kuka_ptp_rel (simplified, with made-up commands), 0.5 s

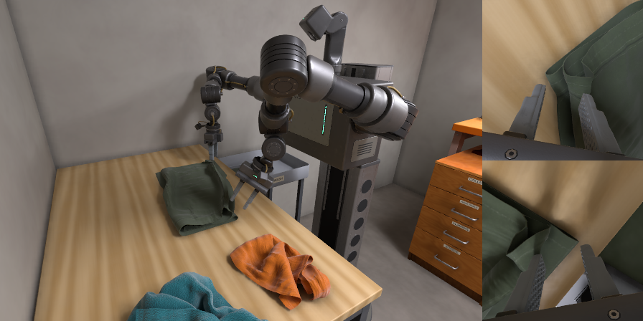R joints 113 72 -123 141 -76 -4 21, 327 -405 840, 3 3 -100, -71 -70 -5, 40. L joints 115 -4 -125 134 -57 -33 86, 432 41 860, 47 -18 -86, 59 -67 46, 38. Torso joints 649. Base. Camera 794 695 1320, -45 -80 -39, -87 49 0

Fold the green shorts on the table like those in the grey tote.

R: PTP_REL {A1 13.21, A2 -3.74, A3 -1.46, A4 -0.17, A5 -3.34, A6 12.61, A7 6.42}
L: PTP_REL {A1 9.00, A2 9.01, A3 5.15, A4 0.99, A5 3.35, A6 21.68, A7 -3.89}
L: GRIP(40.9)
